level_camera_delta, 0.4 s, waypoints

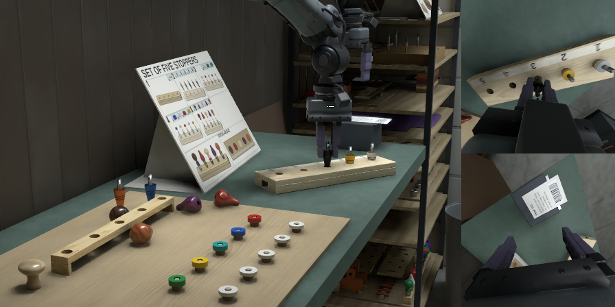R 308 238 1874, 0 100 0, 75 0 -66, 94. L 217 372 1565, 0 100 0, 100 0 1, 22. Base. Camera 439, 0 23 97, 100 1 0

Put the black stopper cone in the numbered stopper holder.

R500500500 L500518499500500500478 B500500500
